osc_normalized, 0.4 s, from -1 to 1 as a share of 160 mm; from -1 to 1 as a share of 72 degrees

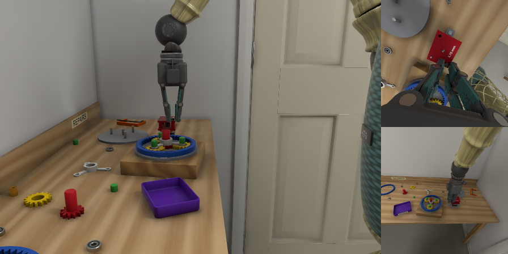R 642 -237 94, -2 5 -100, -95 -33 0, 14. Camera 392 642 295, 21 -94 -25, -98 -22 0

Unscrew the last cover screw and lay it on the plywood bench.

[0.084, -0.013, -0.003, 0.000, -0.005, -0.718, 0.76]
